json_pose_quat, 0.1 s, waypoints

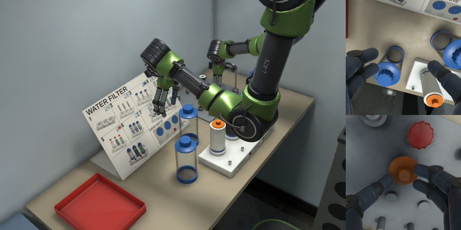R 584 -306 853, -2 4 -100, -42 91 5, 24, tips 0 -21 145, 12 21 146, -12 20 147. L 486 170 1065, 4 9 -100, 17 -98 -8, 66, tips 0 42 146, 12 -41 147, -12 -41 147. Base. Camera -190 897 1774, 53 -59 -60, -77 -63 -6
{"right": {"position": [0.584, -0.306, 0.853], "rotation": [0.007, 0.214, -0.976, -0.024], "gripper": 0.024, "thumb": [0.000, -0.021, 0.145], "index": [0.012, 0.021, 0.146], "middle": [-0.012, 0.020, 0.147]}, "left": {"position": [0.486, 0.170, 1.065], "rotation": [0.043, -0.995, -0.083, -0.022], "gripper": 0.066, "thumb": [0.000, 0.042, 0.146], "index": [0.012, -0.041, 0.147], "middle": [-0.012, -0.041, 0.147]}, "base": [0.000, 0.000, 0.000]}

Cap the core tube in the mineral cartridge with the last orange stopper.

{"right": {"position": [0.584, -0.305, 0.843], "rotation": [0.002, 0.214, -0.976, -0.026], "gripper": 0.018, "thumb": [0.000, -0.017, 0.145], "index": [0.012, 0.019, 0.146], "middle": [-0.012, 0.015, 0.147]}, "left": {"position": [0.486, 0.171, 1.065], "rotation": [0.044, -0.996, -0.080, -0.022], "index": [0.012, -0.042, 0.147]}, "base": [0.001, 0.000, 0.000]}
